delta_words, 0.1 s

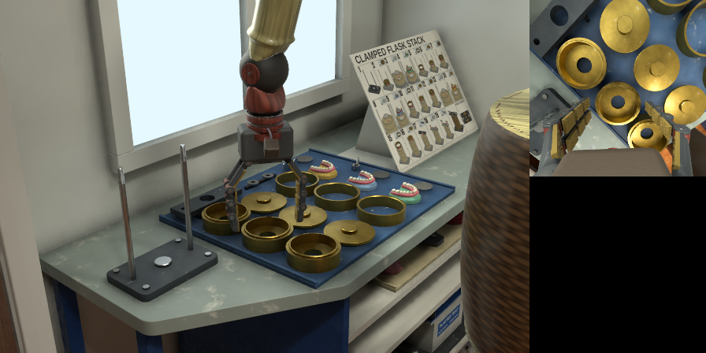R -10 512 1033, -1 100 1, 99 1 17, 107. Base. Camera 568, -1 38 92, 100 3 0

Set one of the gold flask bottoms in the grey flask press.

R down 16 near 1 tipaway 0 B500500500
